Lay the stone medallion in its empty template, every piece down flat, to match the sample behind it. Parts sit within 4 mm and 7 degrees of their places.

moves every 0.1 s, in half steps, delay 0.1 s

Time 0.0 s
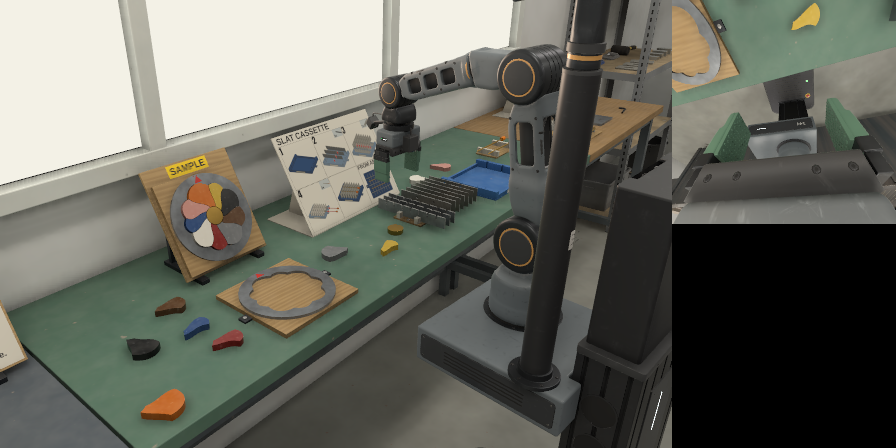C526 R532621579500600500573500569094e585551516

hold
B500500502
B502500507
B504500516
B506500524
B507500532
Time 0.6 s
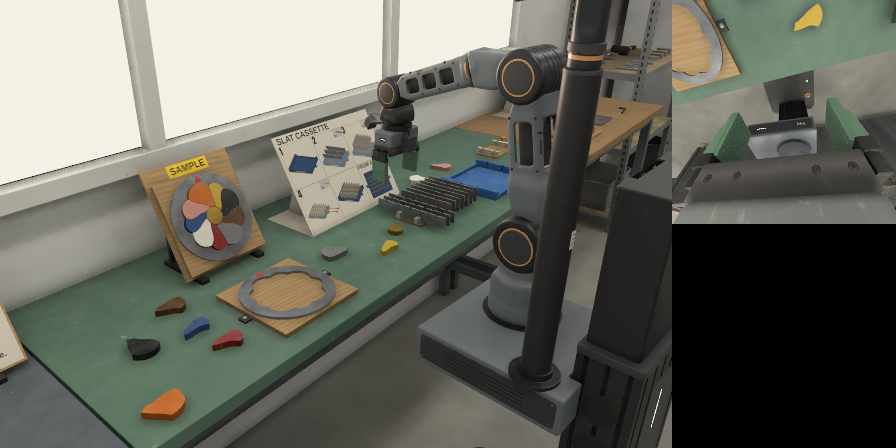C526 R530621578500600500571500570094e584551516

R499500498 B509500539
B511500547
B513501553
B514501559
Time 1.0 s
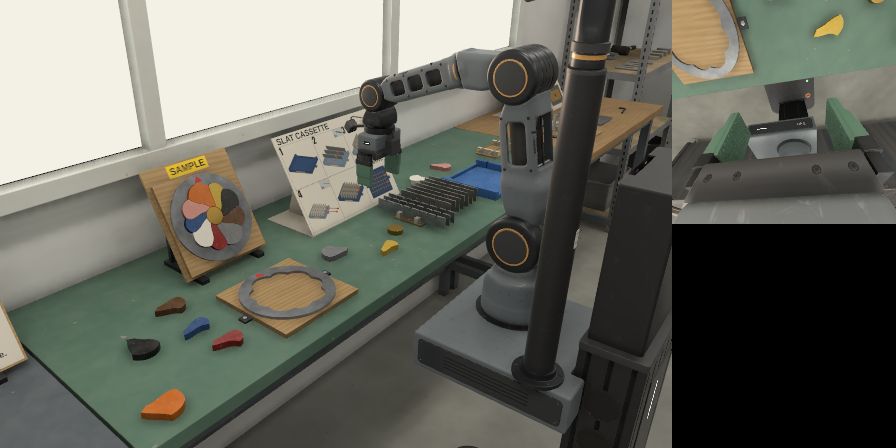C526 R519621572500600500563500577094e579551517

B515501564
B517501568
B518501573
B519501578
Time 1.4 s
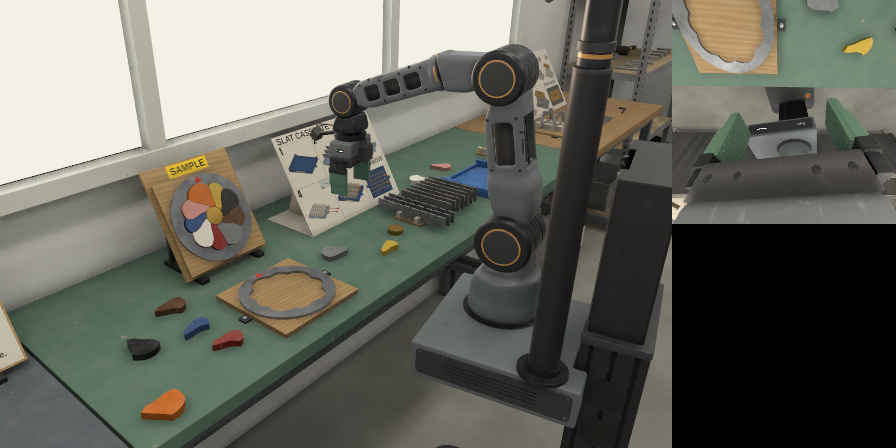C526 R502621560500600500548500588094e571551516

R499500498 B520502582
B520502584
B520502585
B521502586
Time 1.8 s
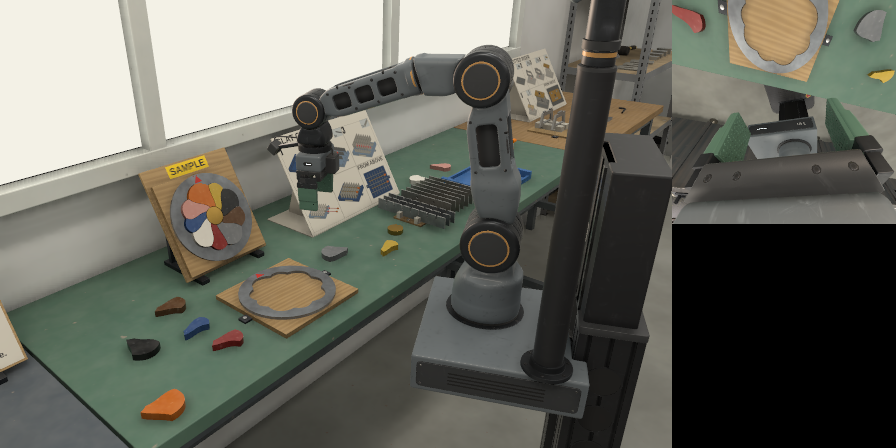C526 R482621537501600500523500597094e559551513

B522502587
B521502587
B520502586
B520502584
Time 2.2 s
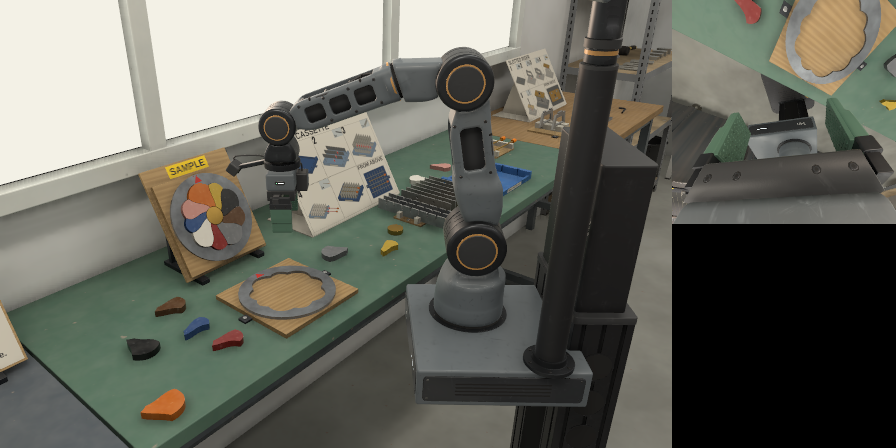C526 R470621515501600500501500600094e551551509

B520502581
B519502577
B518502574
B517501569
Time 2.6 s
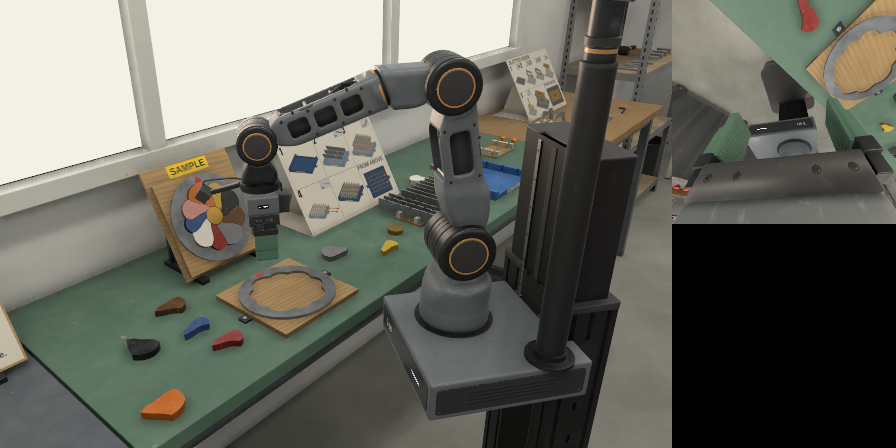C526 R463621488501600500477500597094e544551502

B516501565
B514501560
B513501555
B511501547
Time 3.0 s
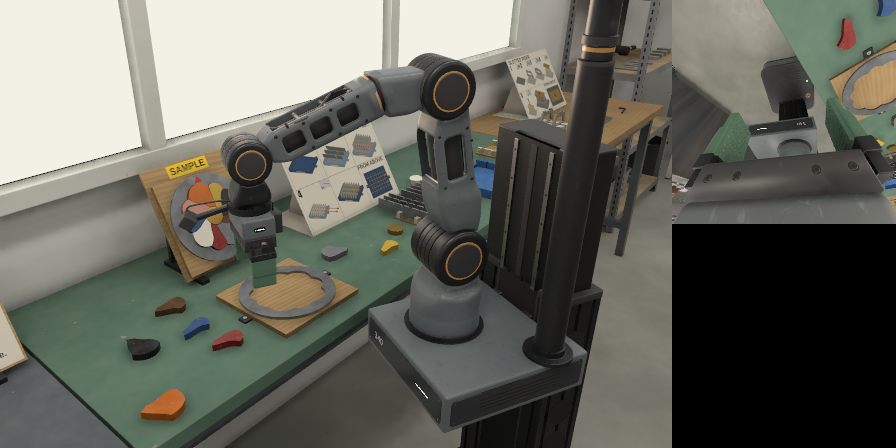C526 R462621464501600500457500590094e538551494

R499500502 B510501540
B508501533
B506501526
B504501518
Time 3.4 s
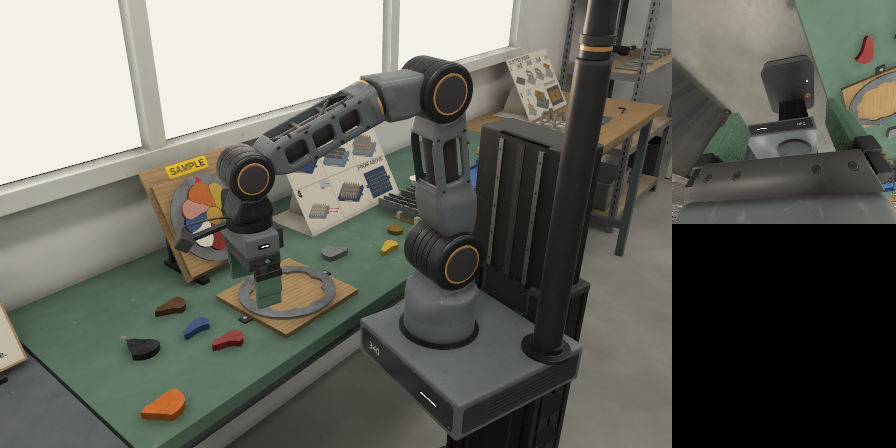C526 R464621451501600500447500585094e536551490

R500498503 B502501510
hold
hold
R500500500
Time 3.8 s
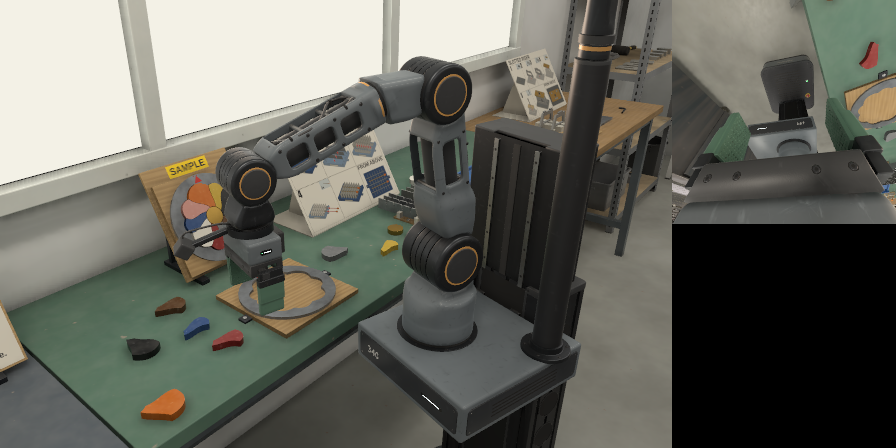C526 R465621449501600500445500584094e536551489

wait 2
B500500500 E499500
E488500
E467501
E437501
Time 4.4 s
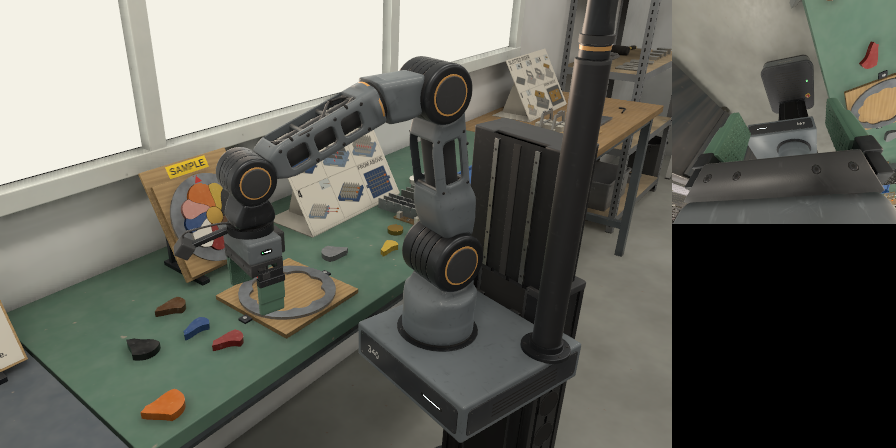C526 R465621448501600500445500584094e536551489

E406502
E378503
E355503
E340503
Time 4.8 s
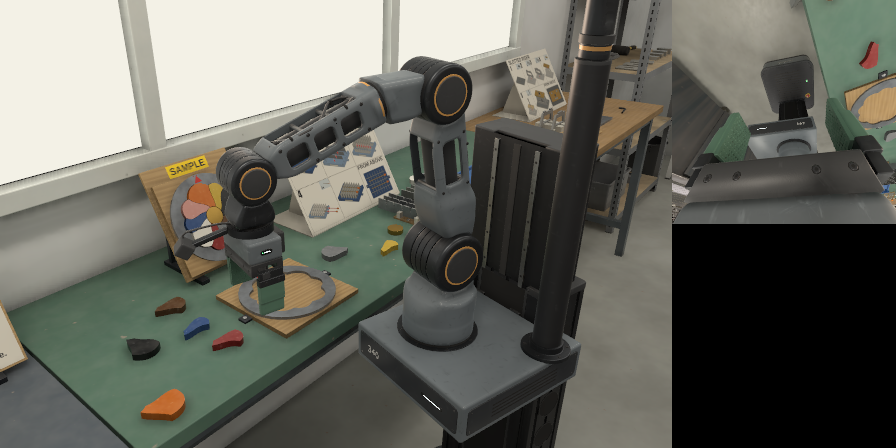C526 R465621448501600500445500584094e536551489

E332504
E333504
E341504
E358503
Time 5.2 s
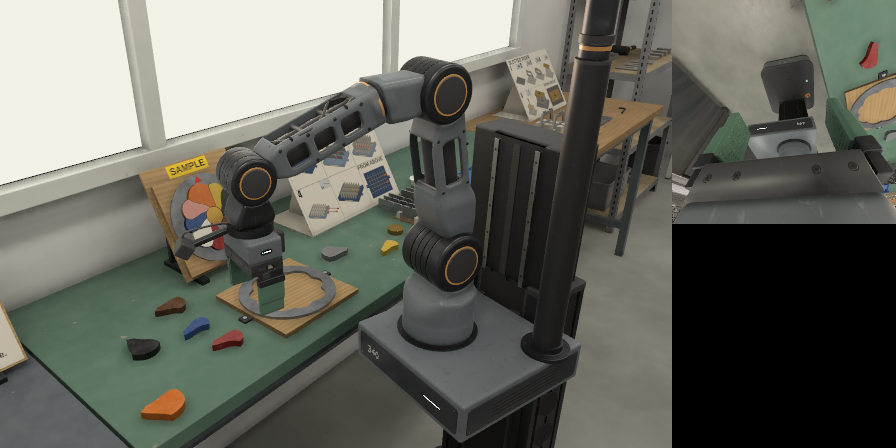C526 R465621449501600500445500584094e536551489

E382502
E412502
E445501
hold
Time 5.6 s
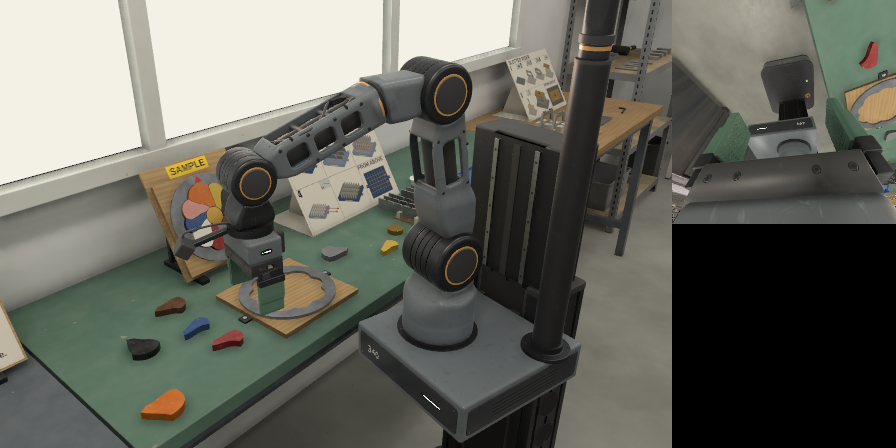C526 R465621449501600500445500584094e536551489

hold
hold
hold
hold
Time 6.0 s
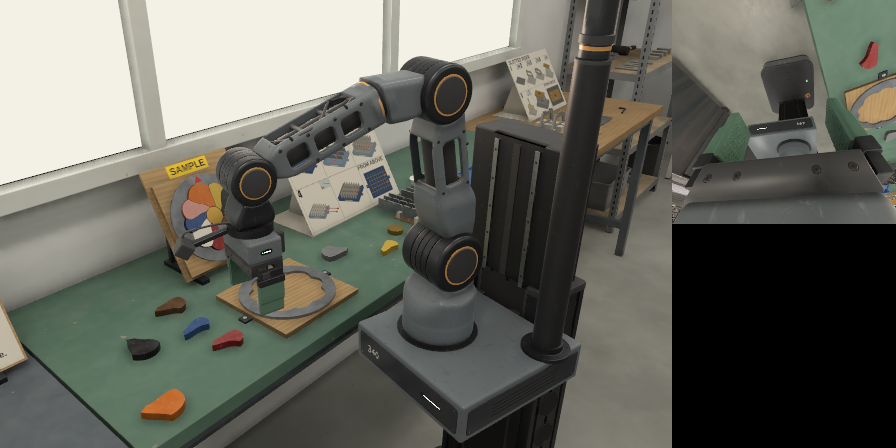C526 R465621449501600500445500584094e536551489

hold
R500500510500502500493
R503500527500504500500
R508500559500510500500
R512500591500518500500
R517502616500522500500
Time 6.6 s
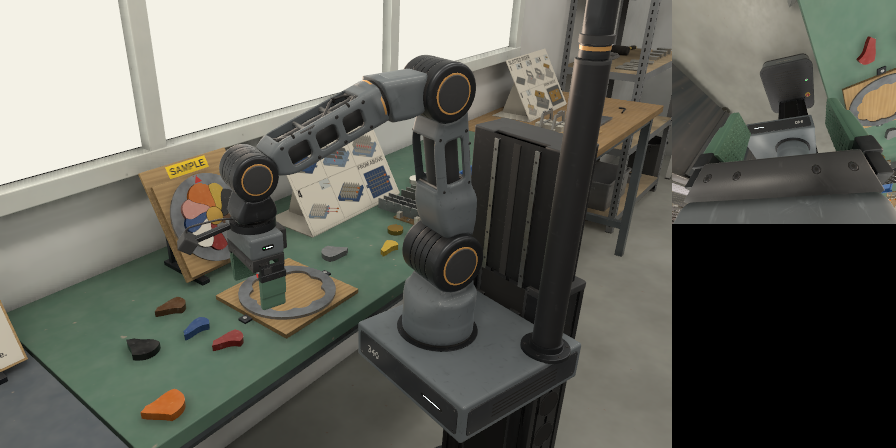C526 R465621454501600500448500586091e538550491

R521508627500522500500
R525520632503524499500
R527530633503524499500
R528538631503524499500
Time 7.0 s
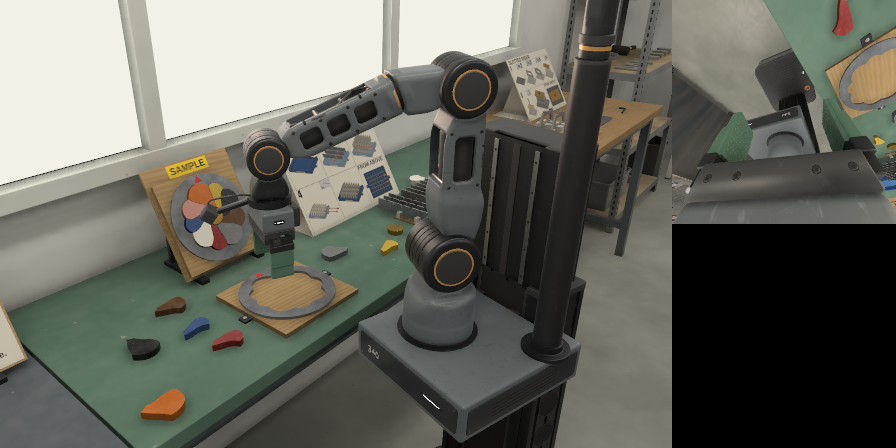C526 R469623480501600499463501593087e549550495

R532542629502524501500
R536544630502524501500
R539544629503526499500
R542544629503526499500
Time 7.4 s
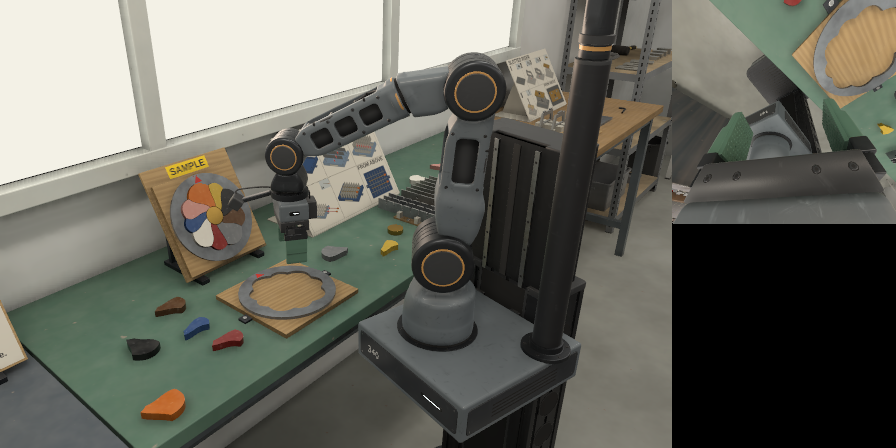C526 R476632507500600499479501598087e553550493

R545544628503524499500
R550544627501524498500
R551544626501524498500
R554542625503524499500
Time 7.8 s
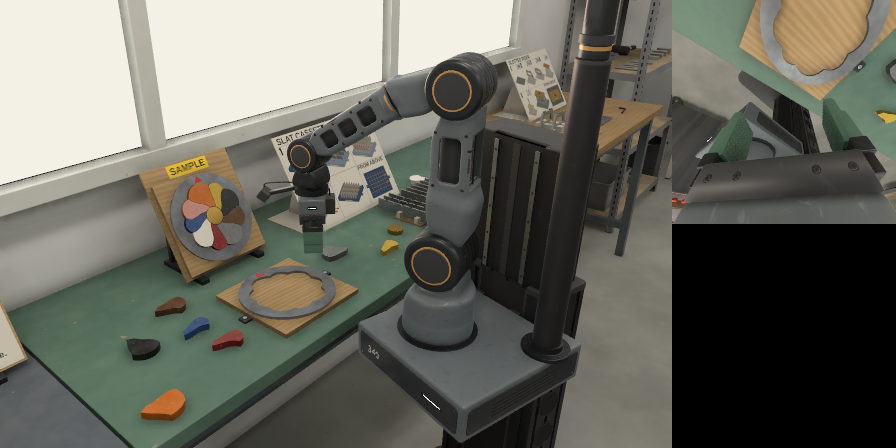C526 R485641533500600499497501600087e547550493

R558542623504524498500
R563544619504524498500
R566544619503524499500
R570544617503524499500
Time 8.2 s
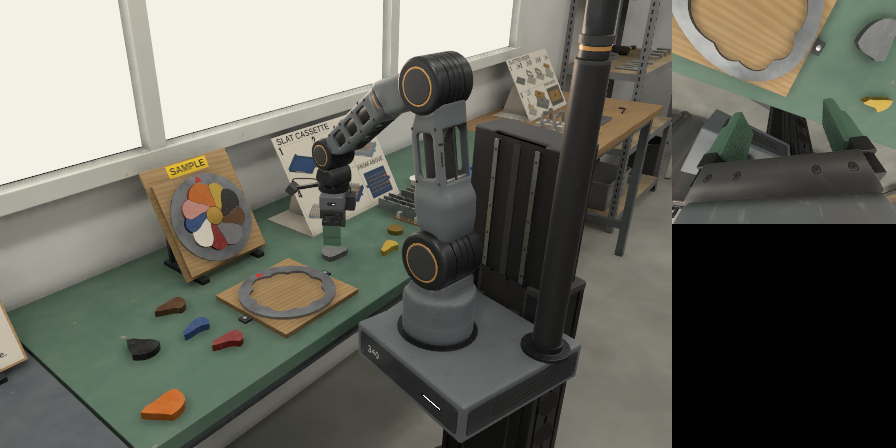C526 R497650558500600499515501599087e538551504

R573544616501524498500
R575544613501524498500
R579544611503526499500
R582544606503524499500
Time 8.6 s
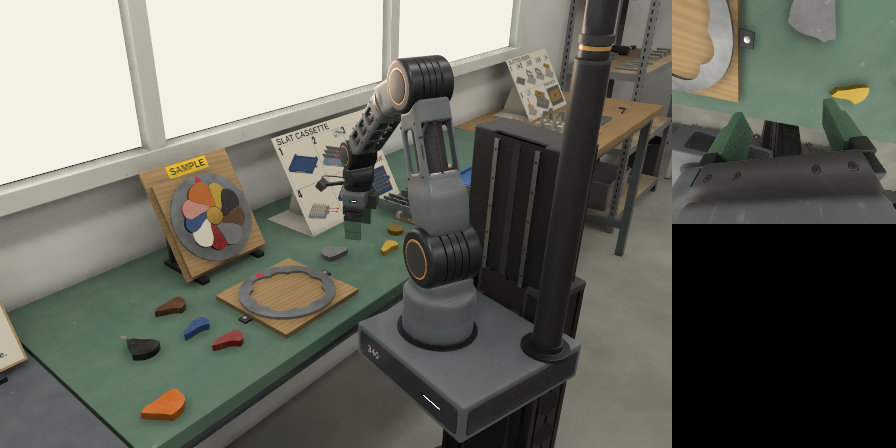C526 R511659582500600499532501595087e535555521

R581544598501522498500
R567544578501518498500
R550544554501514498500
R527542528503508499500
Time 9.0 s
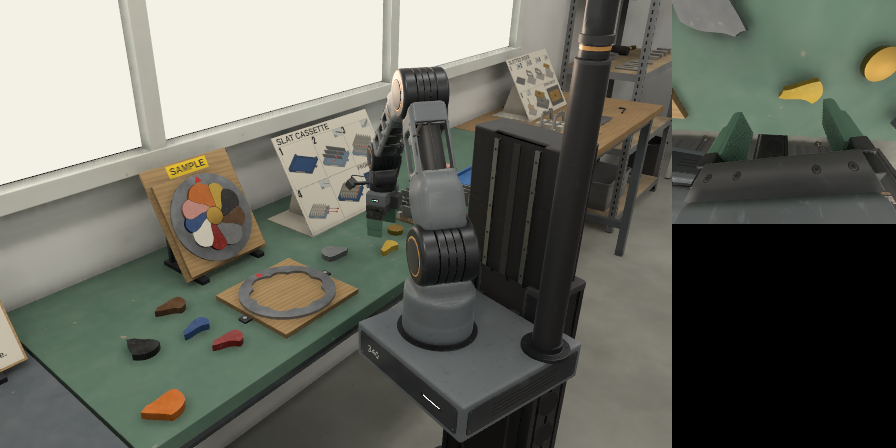C526 R527668602500600499546501589087e538564538

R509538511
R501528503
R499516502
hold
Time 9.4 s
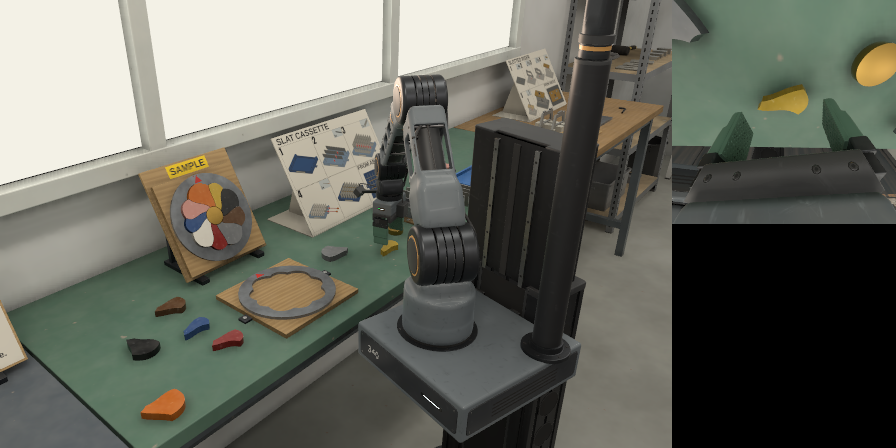C526 R530676605500600500549500587087e539568544

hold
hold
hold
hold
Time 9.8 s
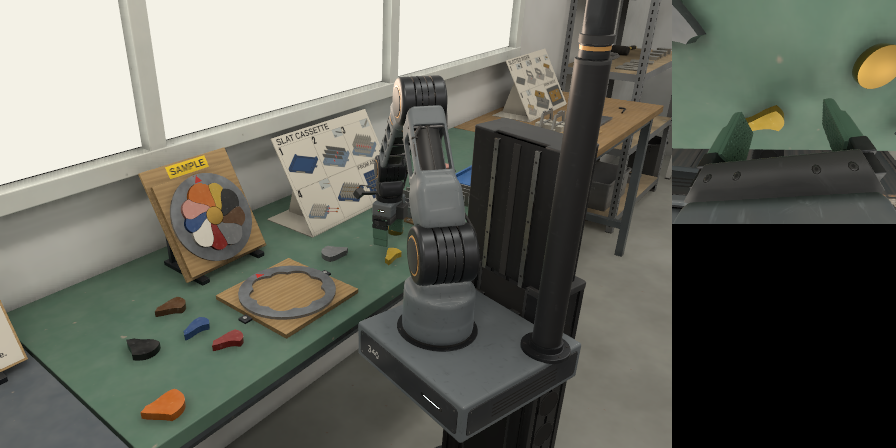C526 R530676605500600500549500587087e539568544

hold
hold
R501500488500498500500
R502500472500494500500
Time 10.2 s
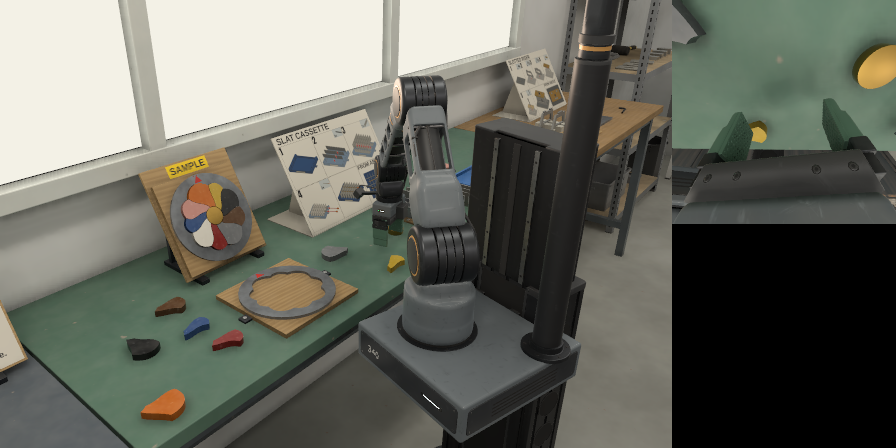C526 R530676605500600500549500587087e539568544

R505500447500486500500
R506500431500480500500
R505504440500482500500
R503508461498488499500
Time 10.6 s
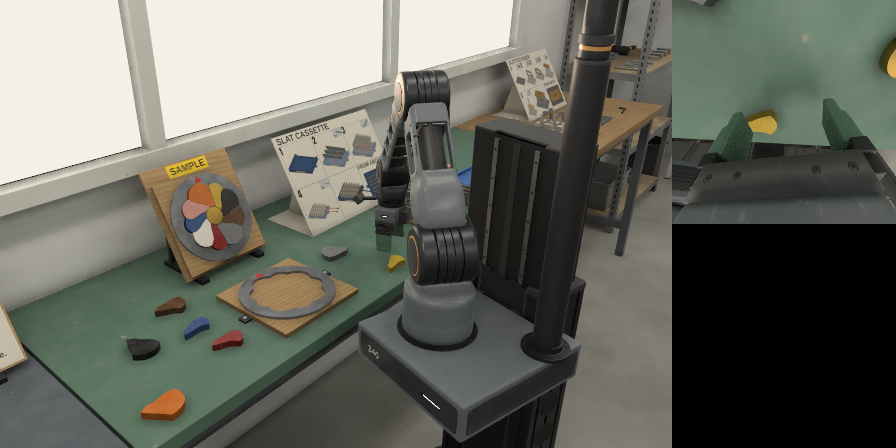C526 R531676594500600500540500592087e539563537

R503508482
hold
hold
hold
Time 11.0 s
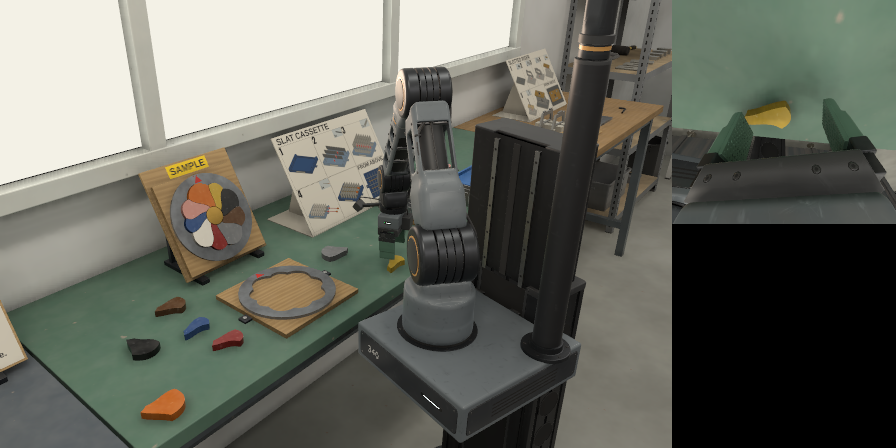C526 R532678591501600500536500593087e539563537

hold
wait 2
R500500483500502500500
R500500468500504500500
R503500461502504501500
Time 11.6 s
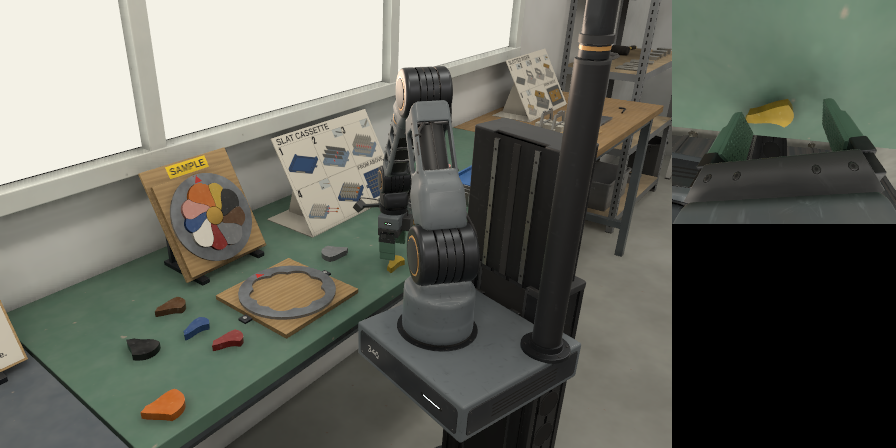C526 R532678588501600499537500593087e539562536

R502500465502504501500
R502500477
hold
hold
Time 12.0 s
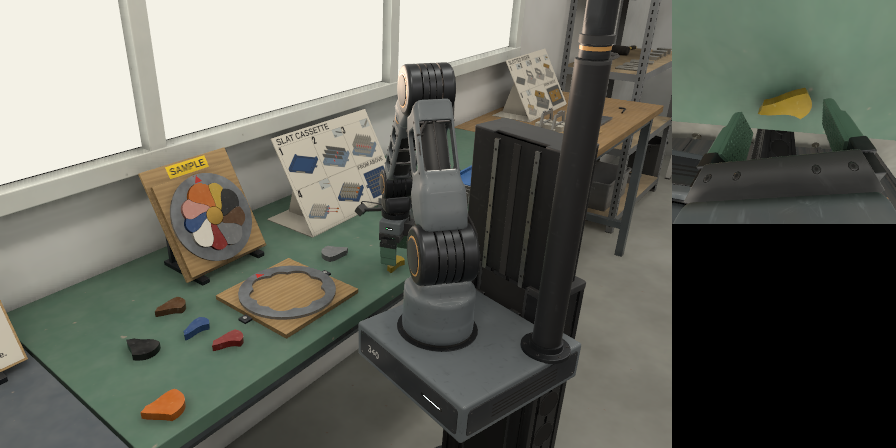C526 R532678583500600500539500592087e540560532

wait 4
R501510498
R501518498
R500524500
R499524502
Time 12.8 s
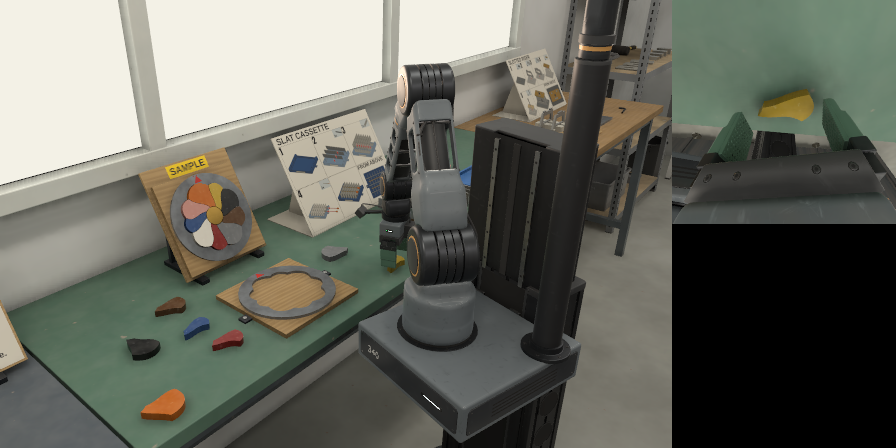C526 R533680582500600500539500592087e540561534

R500518500
R500510500500500500465
hold
R500502500
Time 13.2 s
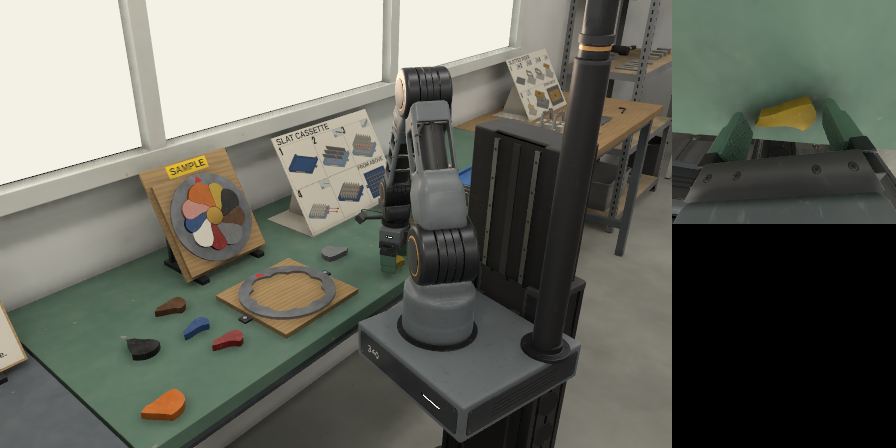C526 R532683582500600500539500592087e539563537

hold
hold
hold
hold
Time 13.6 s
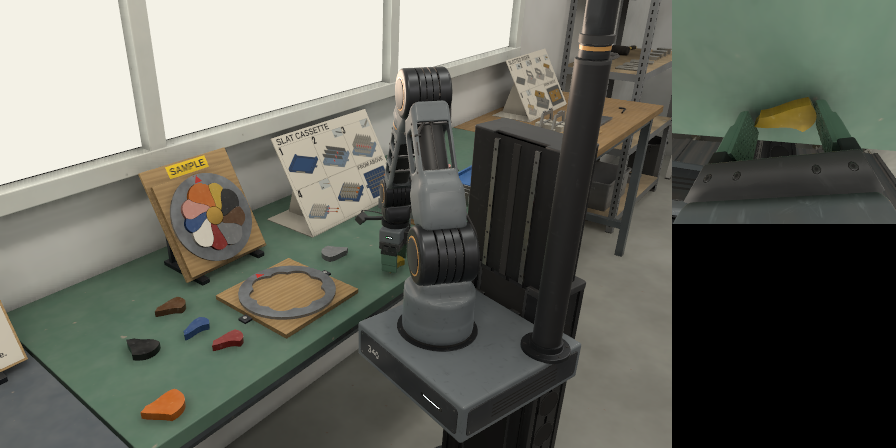C526 R532684583500600500539500592071e539563537

hold
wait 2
R500488500
R498472499
R488452496500496500500
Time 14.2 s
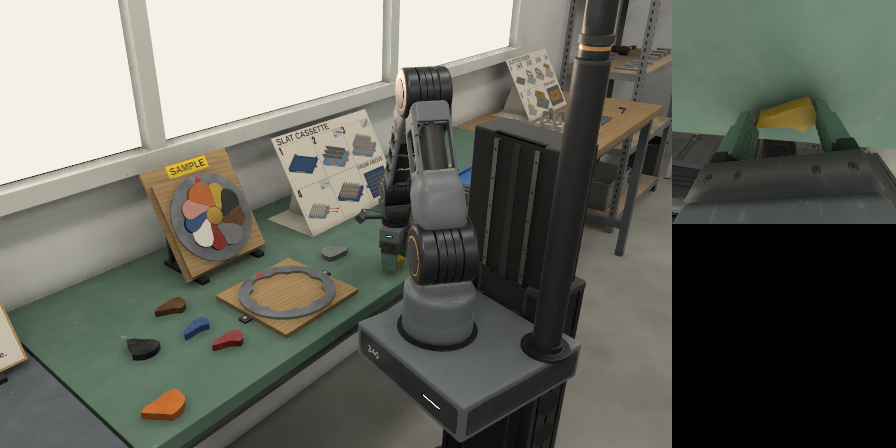C526 R532681582500600500539500592071e539561535

R473440493500490500500
R441454483500476500500
R409478476500462500500
R387494470498452499500
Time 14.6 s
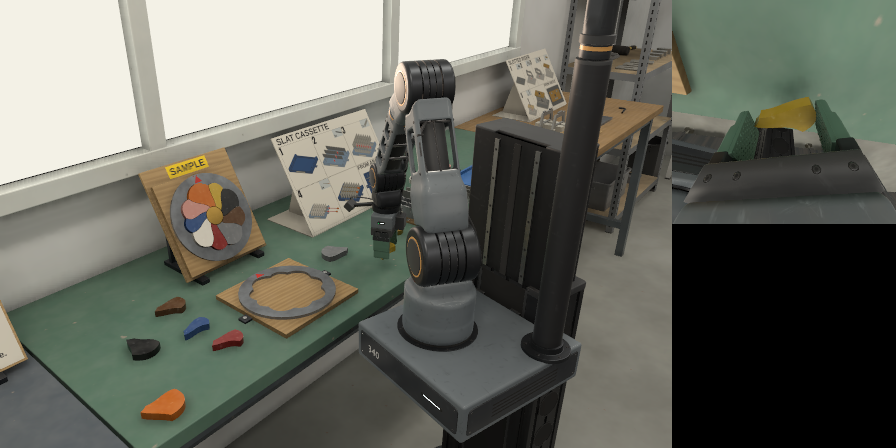C526 R521672579501600500524500597071e536557527

R378498469500448500500
R375500466499446502500
R375500466499446502500
R375500466499448502500
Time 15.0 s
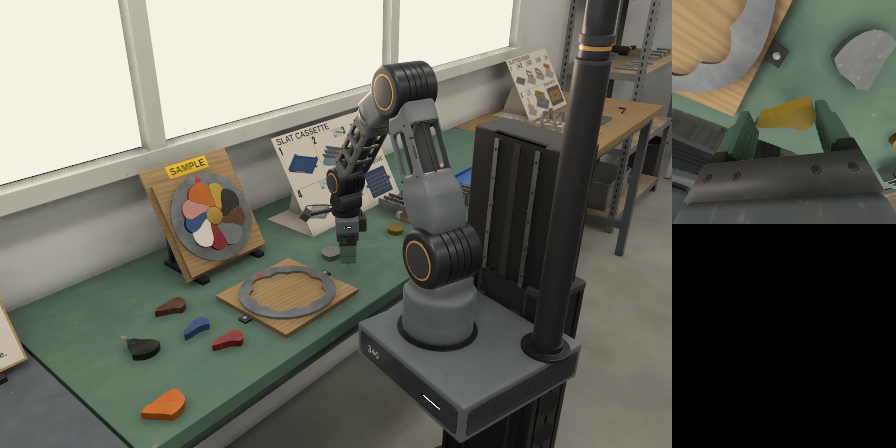C526 R499672573501600500491500600071e528558525

R375502466499448502500
R376502468501448503500
R385502469499452502500
R411508474499462502500
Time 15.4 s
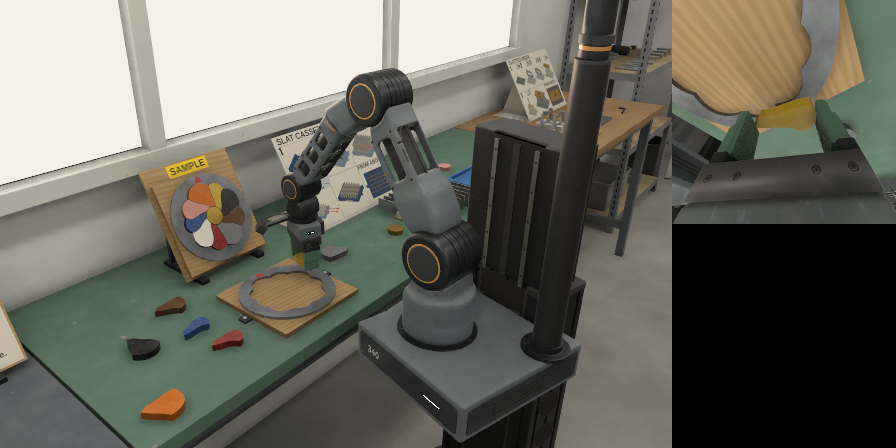C526 R474672566501600500455500589071e517561524

R441518483500474500500
R470522494
R488520499501496503500
R497512501
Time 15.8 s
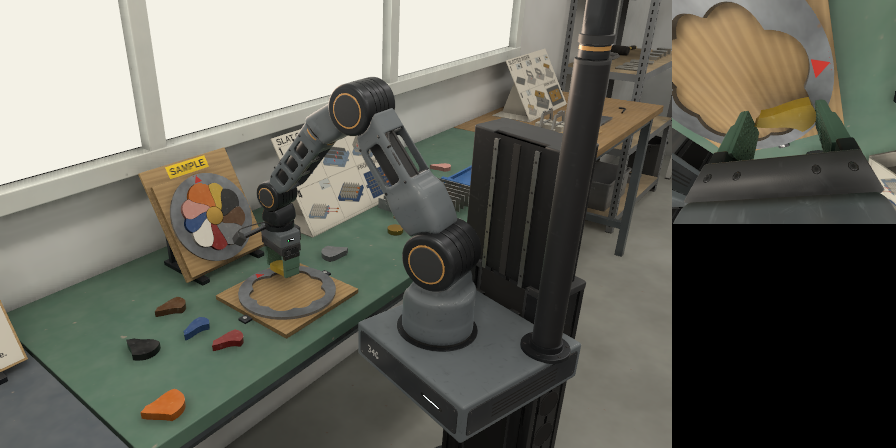C526 R463676563501600500442500581071e509566525

hold
R500500500
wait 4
R501500498
R503502495500498500500
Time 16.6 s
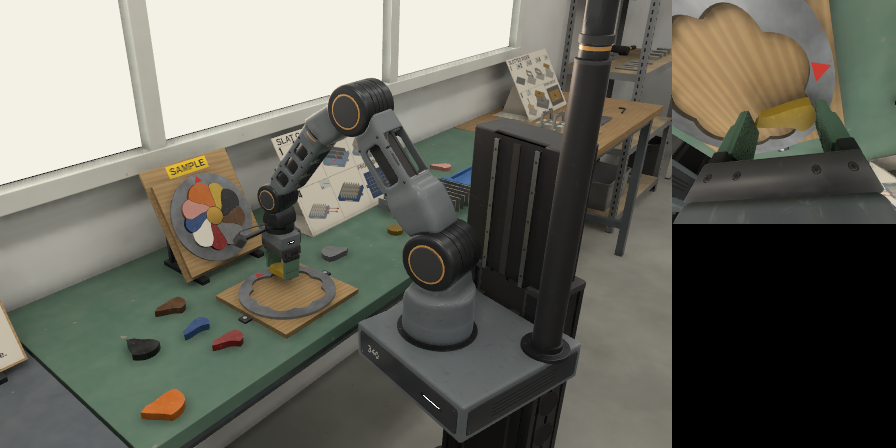C526 R463676563500600500442500581071e508566525

R505504493
R503508495500498500500
R501510498
R500508500
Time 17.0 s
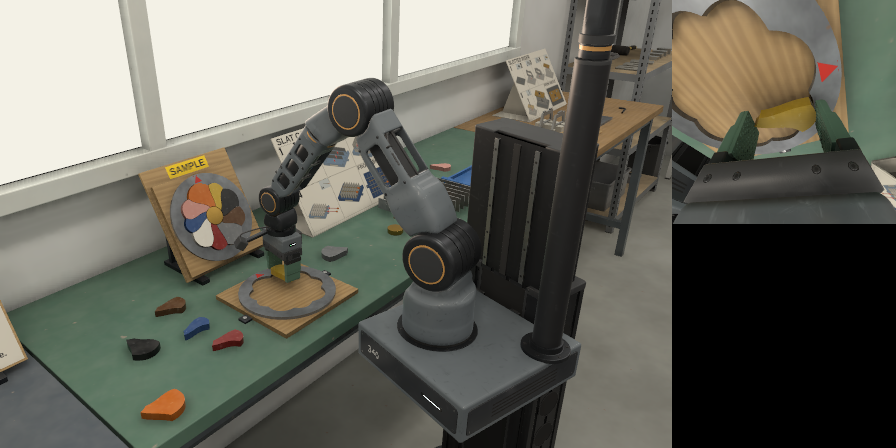C526 R463678562500600500441500580071e508566525

R500506500
R500506500
R500506500
R499504502
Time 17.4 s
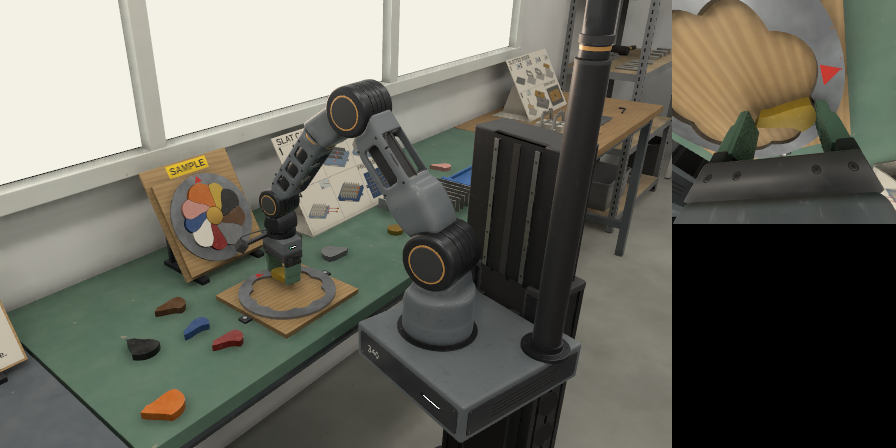C526 R463679562500600500441500580071e508567526

R499504502
R500504500
R500504500
hold
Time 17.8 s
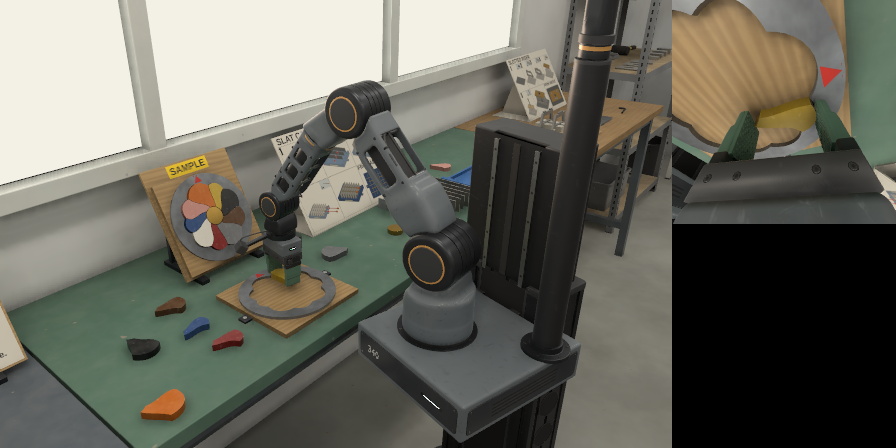C526 R463680562500600500441500580071e507567526

hold
hold
R500500500500500500510
R500500500500500500506
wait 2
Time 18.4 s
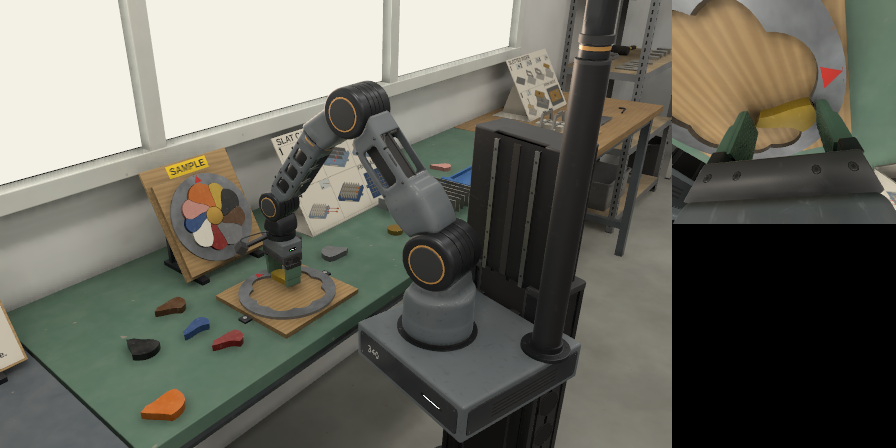C526 R463681562500600500441500580078e507568526

hold
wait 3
R500486500
R497474498500504500515
R488466489500514500500
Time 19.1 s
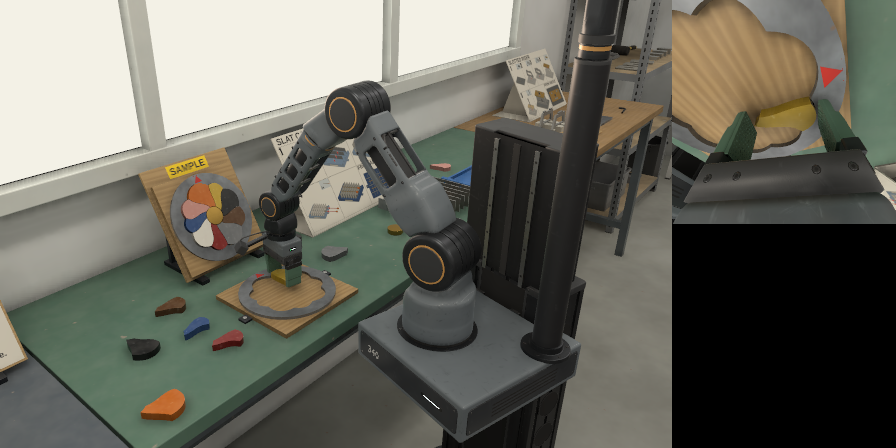C526 R463679562500600500441500581077e508566525

R474468475500530500500
R449480455500556500500
R430492436500580500500
R416500425498594499500
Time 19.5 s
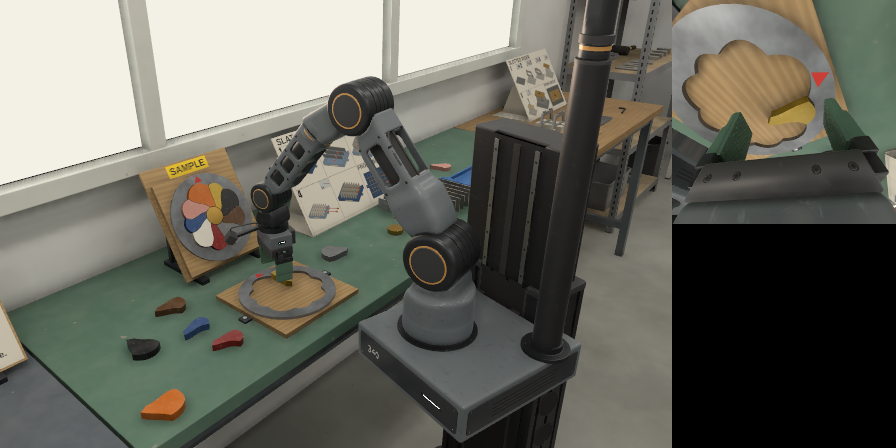C526 R458673557500600500460500592092e507565522

R413500422497598501500
R414500421499600502500
R414500421499600502500
R412502419499600502500
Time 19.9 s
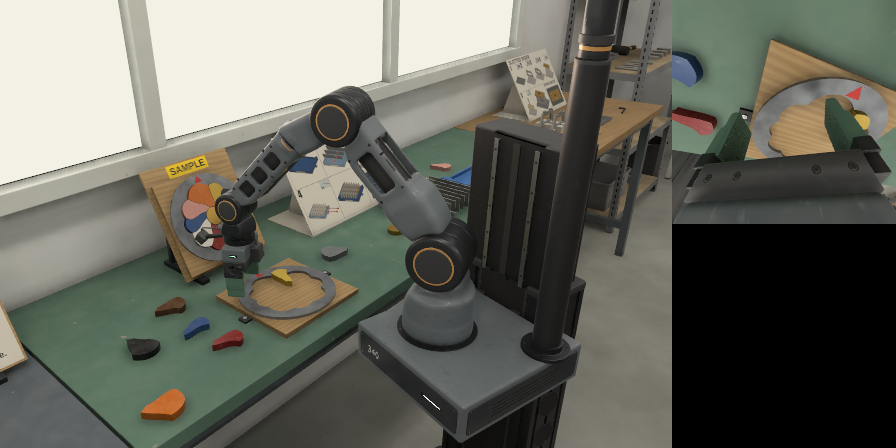C526 R438673539501600500537500593092e496570514

R411502421499600502500
R411500421499600502500
R413500422499600502500
R413500422499600502500
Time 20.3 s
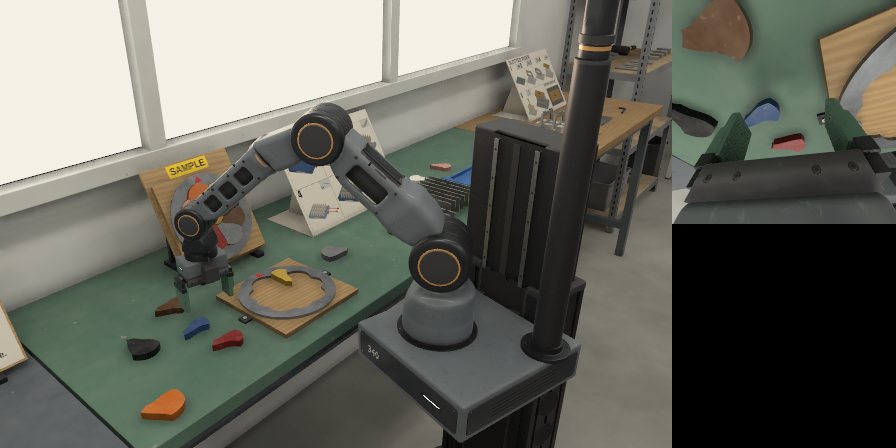C526 R420673523500600500589500545092e487577507

R413500422499600502500
R414500423499598502500
R419502427499592502500
R437508444499572502500
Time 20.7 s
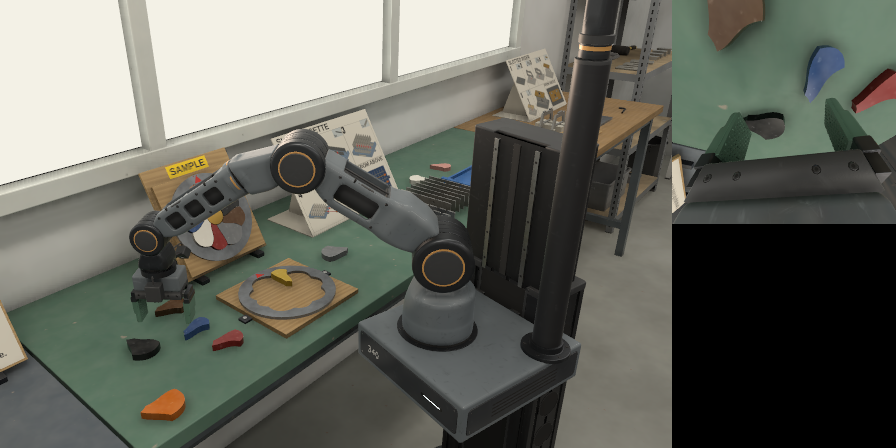C526 R402673506500600500597500476092e477589499

R457516463499548502500
R480520484499524502500
R493520495
R500512500
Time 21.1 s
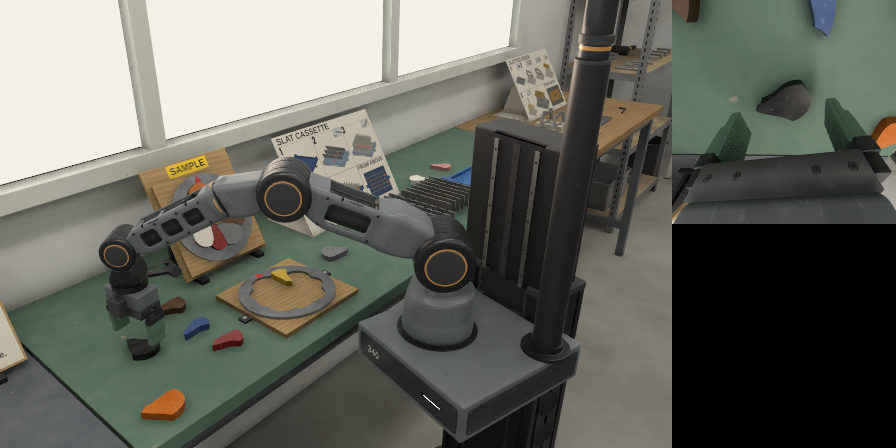C526 R394677500500600500585500448092e473597497

R500504500
hold
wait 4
R498508503
R496518502
